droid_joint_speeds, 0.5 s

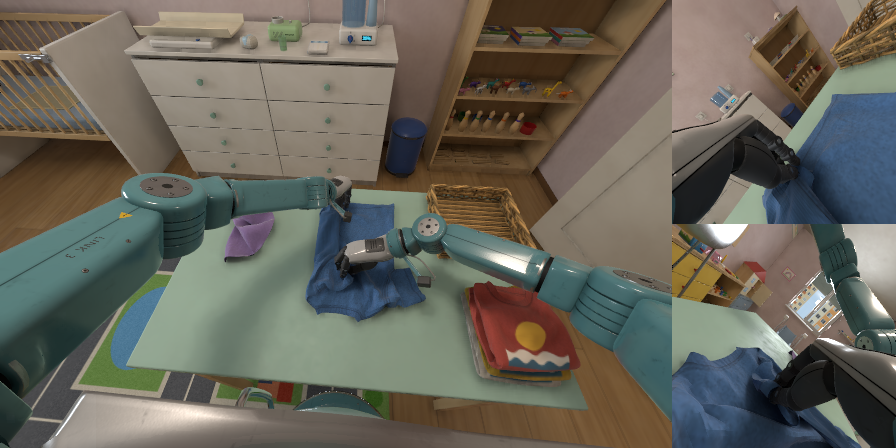R joints 57 27 -83 76 125 -40 -85, 428 11 816, -3 41 -91, -8 91 41, 0, tips 15 38 125, 22 49 125, 6 49 126. L joints 75 8 -106 50 32 -26 68, 654 31 809, 20 -7 -98, -92 34 -21, 0, tips 15 -38 125, 26 -47 124, 4 -48 126. Torso joints 330. Base. Camera 135 7 1378, 61 5 -79, 9 -100 0

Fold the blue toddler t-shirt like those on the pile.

[-0.01, 0.01, 0.01, 0.00, 0.00, -0.01, -0.01, 0.79, -0.005, -0.074, 0.015, 0.003, 0.054, 0.011, -0.003, 0.059, 0.010, 0.00, -0.02, 0.00, -0.03, 0.02, 0.01, -0.02, 0.79, -0.004, 0.070, 0.014, 0.006, -0.065, 0.012, -0.002, -0.051, 0.009, 0.000, 0.000, 0.000, 0.000]
